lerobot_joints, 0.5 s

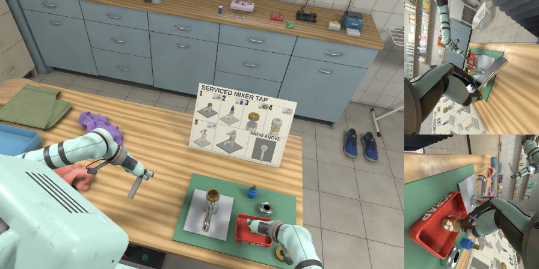R joints 4 60 -20 96 111 -49 -95, 423 -341 79, 58 0 -81, 0 100 0, 7, tips 12 27 105, 18 46 106, 4 48 105. L joints 44 46 -44 112 94 -71 -33, 433 69 211, 41 -10 -91, 24 97 0, 19, tips 13 -22 104, 17 -53 106, 2 -54 105. Torso joints 355. Base. Camera -51 -203 1001, 67 11 -74, 23 -97 6
{"right_j1.pos": 3.6, "right_j2.pos": 59.6, "right_j3.pos": -19.7, "right_j4.pos": 96.4, "right_j5.pos": 111.1, "right_j6.pos": -49.2, "right_j7.pos": -95.0, "right_grip.pos": 9, "right_thumb_x.pos": 12.2, "right_thumb_y.pos": 27.3, "right_thumb_z.pos": 104.7, "right_index_x.pos": 18.3, "right_index_y.pos": 46.3, "right_index_z.pos": 105.9, "right_middle_x.pos": 4.0, "right_middle_y.pos": 47.6, "right_middle_z.pos": 105.1, "left_j1.pos": 44.2, "left_j2.pos": 45.7, "left_j3.pos": -44.1, "left_j4.pos": 112.0, "left_j5.pos": 94.5, "left_j6.pos": -71.2, "left_j7.pos": -33.3, "left_grip.pos": 24, "left_thumb_x.pos": 12.6, "left_thumb_y.pos": -21.6, "left_thumb_z.pos": 104.3, "left_index_x.pos": 17.0, "left_index_y.pos": -53.2, "left_index_z.pos": 105.6, "left_middle_x.pos": 2.5, "left_middle_y.pos": -53.7, "left_middle_z.pos": 105.4, "t1.pos": 354.9, "forward.pos": 0.0, "left.pos": 0.0, "turn_left.pos": 0.0}

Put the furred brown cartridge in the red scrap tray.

{"right_j1.pos": 3.6, "right_j2.pos": 59.2, "right_j3.pos": -19.9, "right_j4.pos": 96.0, "right_j5.pos": 110.8, "right_j6.pos": -49.0, "right_j7.pos": -95.3, "right_grip.pos": 0, "right_thumb_x.pos": 13.1, "right_thumb_y.pos": 31.2, "right_thumb_z.pos": 103.7, "right_index_x.pos": 18.3, "right_index_y.pos": 44.2, "right_index_z.pos": 104.8, "right_middle_x.pos": 4.0, "right_middle_y.pos": 46.6, "right_middle_z.pos": 105.1, "left_j1.pos": 44.2, "left_j2.pos": 45.7, "left_j3.pos": -44.1, "left_j4.pos": 112.0, "left_j5.pos": 94.5, "left_j6.pos": -71.3, "left_j7.pos": -33.3, "left_grip.pos": 6, "left_thumb_x.pos": 18.0, "left_thumb_y.pos": -61.4, "left_thumb_z.pos": 83.4, "left_index_x.pos": 16.7, "left_index_y.pos": -24.1, "left_index_z.pos": 89.8, "left_middle_x.pos": 3.6, "left_middle_y.pos": -40.6, "left_middle_z.pos": 100.1, "t1.pos": 354.9, "forward.pos": 0.1, "left.pos": 0.2, "turn_left.pos": 0.0}
